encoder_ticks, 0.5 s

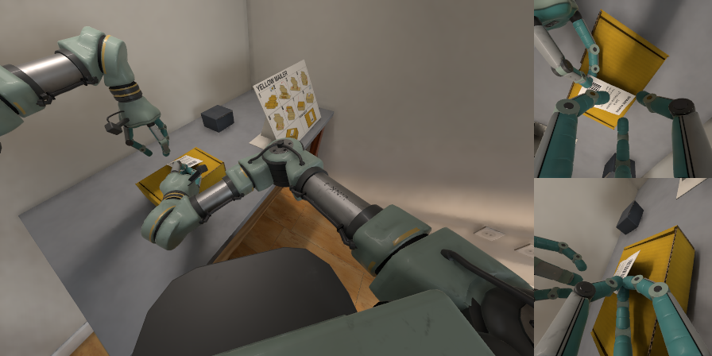R joints 81 -9 -104 100 59 -136 -30, 550 141 113, 97 2 -25, -25 -13 -96, 0, tips 0 -8 146, 6 4 146, -5 3 145. L joints 106 26 -100 63 -111 118 98, 599 204 170, -7 -5 -100, -20 98 -4, 44, tips 0 30 147, 26 -15 147, -26 -15 147. Torso joints 269. Base. Camera 104 -16 504, 67 -16 -73, -22 -97 0
2968,1941,867,3189,2715,495,1705,0,0,-8,146,6,4,146,-5,3,145,3252,2349,915,2767,781,3385,3167,44,0,30,147,26,-15,147,-26,-15,147,269,0,0,2048

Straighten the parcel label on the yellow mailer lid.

2966,1940,866,3188,2714,494,1705,1,0,5,139,-8,-5,135,10,-5,136,3239,2263,903,2620,795,3398,3099,44,0,30,147,25,-15,147,-26,-15,147,269,0,0,2048
